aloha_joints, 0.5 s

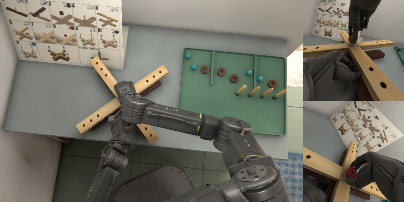R joints 22 21 -54 99 -1 -73 57, 485 -53 100, 3 1 -100, 100 0 3, 23, tips 13 21 104, 20 57 105, 5 57 104, -8 36 47, -18 35 42. L joints -1 13 -47 90 -20 -28 92, 402 -52 33, 15 -68 -72, -98 -20 0, 0, tips 15 -34 103, 14 -44 104, 5 -37 60, -8 -34 53, -18 -33 48. Torso joints 855. Base. Camera 187 -37 1130, 23 -10 -97, -40 -92 0
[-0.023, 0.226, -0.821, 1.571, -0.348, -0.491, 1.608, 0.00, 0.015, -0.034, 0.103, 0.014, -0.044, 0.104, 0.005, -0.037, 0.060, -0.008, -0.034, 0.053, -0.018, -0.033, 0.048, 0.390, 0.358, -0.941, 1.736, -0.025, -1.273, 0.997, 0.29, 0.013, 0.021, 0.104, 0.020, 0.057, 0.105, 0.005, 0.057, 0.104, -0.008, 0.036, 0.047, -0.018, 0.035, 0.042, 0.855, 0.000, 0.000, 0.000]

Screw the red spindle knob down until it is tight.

[-0.021, 0.223, -0.822, 1.560, -0.348, -0.490, 1.608, 0.00, 0.014, -0.035, 0.104, 0.014, -0.042, 0.104, 0.005, -0.037, 0.057, -0.008, -0.035, 0.049, -0.018, -0.033, 0.045, 0.535, 0.538, -1.060, 1.713, 0.451, -0.915, 0.457, 0.39, 0.013, 0.017, 0.104, 0.019, 0.062, 0.105, 0.005, 0.062, 0.105, -0.008, 0.036, 0.047, -0.018, 0.034, 0.043, 0.855, 0.000, 0.000, 0.000]
